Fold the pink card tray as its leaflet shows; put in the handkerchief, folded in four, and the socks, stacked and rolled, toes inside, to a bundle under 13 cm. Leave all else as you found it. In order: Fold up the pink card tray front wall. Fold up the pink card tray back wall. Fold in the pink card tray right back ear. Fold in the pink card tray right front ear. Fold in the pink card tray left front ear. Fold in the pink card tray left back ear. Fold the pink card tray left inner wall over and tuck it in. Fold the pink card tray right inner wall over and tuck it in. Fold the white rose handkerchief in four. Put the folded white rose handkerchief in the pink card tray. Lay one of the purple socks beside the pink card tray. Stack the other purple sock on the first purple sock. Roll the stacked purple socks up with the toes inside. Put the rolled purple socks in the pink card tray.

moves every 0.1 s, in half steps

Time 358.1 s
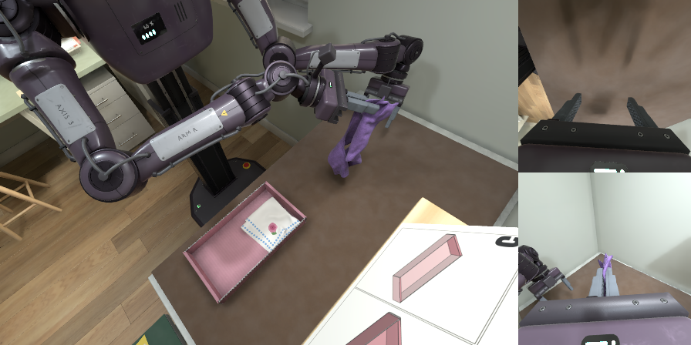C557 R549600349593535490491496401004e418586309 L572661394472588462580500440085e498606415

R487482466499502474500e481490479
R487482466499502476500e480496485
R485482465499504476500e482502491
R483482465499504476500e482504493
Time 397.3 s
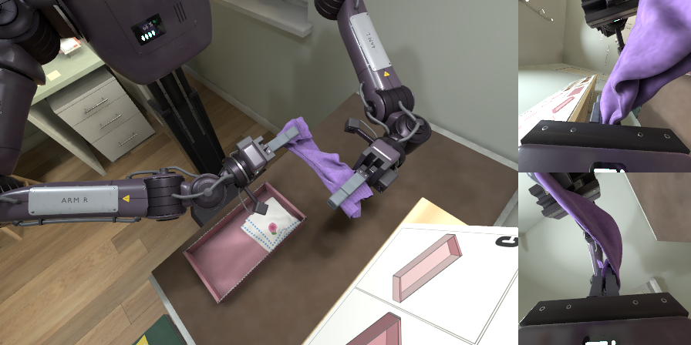C557 R505599337580500560472589537004e373574294 L517602296424500435493599508004e534566411

R498512502520500515500e495554532 L494466514479500481500
R498514500520500515500e497554536 L491466518479500479500
R500514500518500513500e501552536 L489466518477500479500
R500514498518500513500e505548536 L489468520477500479500
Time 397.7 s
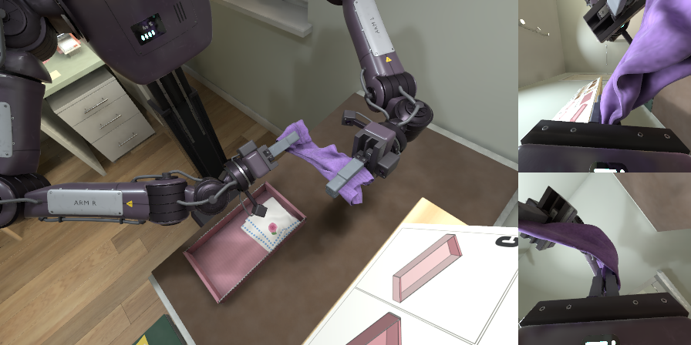C557 R505602336580500560463579550004e372585302 L516595299424501435509599491004e538560416

R500514498518500513500e507542534 L487470522479500479500
R498512498516502513500e509538532 L485470522479502481500e510470510
R498512498514502510500e511534530 L483474521477502481500
R500512498514500510500e515530529 L485480520477500479500
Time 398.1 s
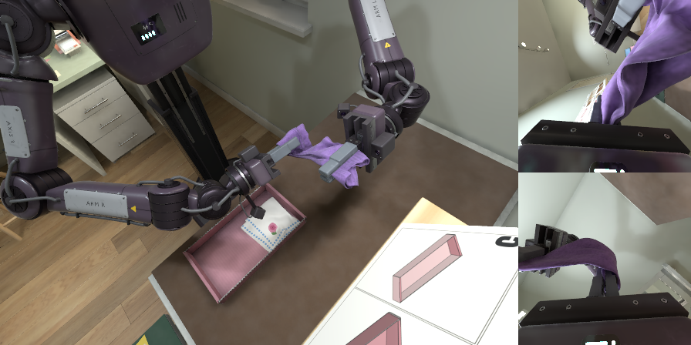C557 R505605335581500559457568559004e372594309 L513589303424501435523594474004e540553420

R502514496514500510500e517526525 L485486520479500479500
R500514496514500508500e515522523 L485490520479500479500
R500514496512500506500e513518520 L485494518477500479500
R500512496510500506500e513516516 L485496518479500481500
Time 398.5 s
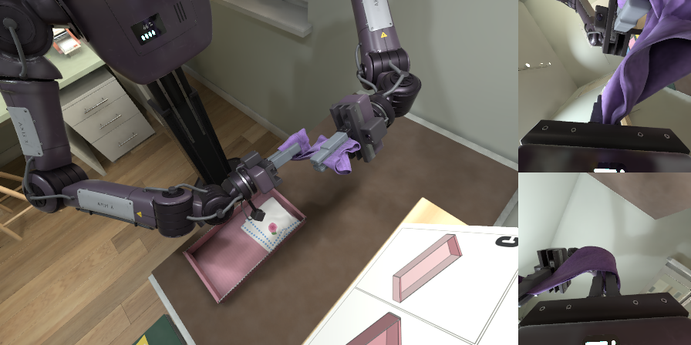C557 R505608334581499559453559566004e375599315 L510587307425502434538583459004e542549423

R500514494510502506500e514514514 L483498519479500481500
R500514494510502506500e514510512 L479500521479500479500
R500514494510500506500e516510511 L479500521477500479500
R500514494510500504500e516508509 L481504521477500479500
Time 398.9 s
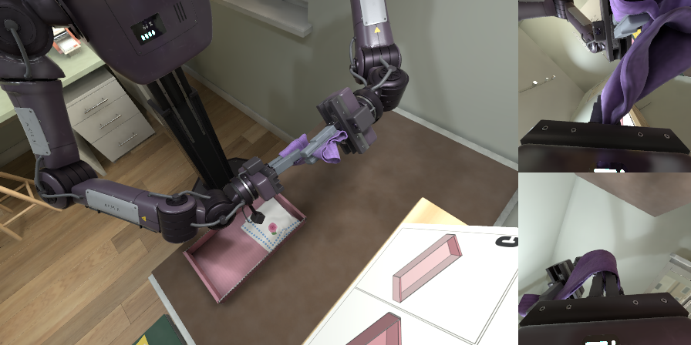C557 R506612333581499558451551570004e377602318 L507588311425502434550568446004e543545426

R500514492508500504500e516508509 L481508519479500481500
R500514492508502504500 L479508519479500481500
R500512492508502504500 L479512521479500479500e500502510
R500512490508500504500e516502503 L479514523477500479500e502510514
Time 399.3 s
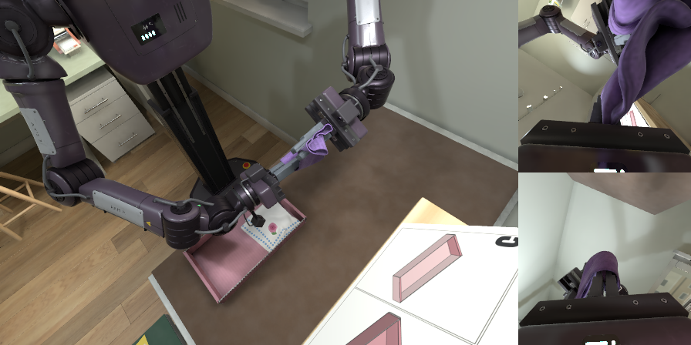C557 R506615330582497557450545574004e379603320 L503590316426502433559550436004e543544428

R502512492508500504500 L479516521477500481500e500518512
R502514492508502502500 L481520519479500481500e498522512
R502514490508502502500 L481520519477500481500e500520512
R500514490506502502500e518500503 L481524519477500481500e498518506
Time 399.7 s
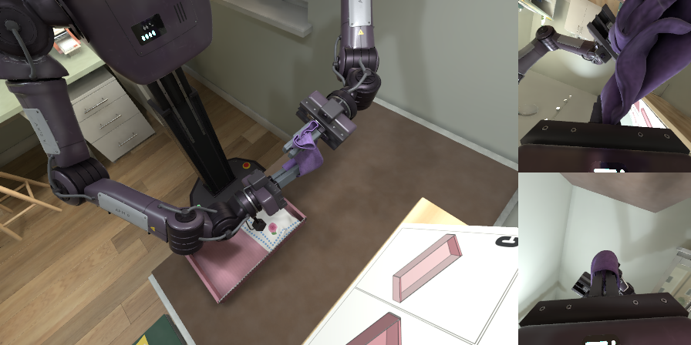C557 R507618329582496557449540576004e381604320 L499594319426502433564531430004e543547432

R500514490506500502500e520504505 L481526517477500481500
R500514488506500502500e522504503 L486526514477500481500
R502512488504502500500e520502503 L490524508479500483500e496522496
R500512490e518502503 L492522506480500485500e496526498
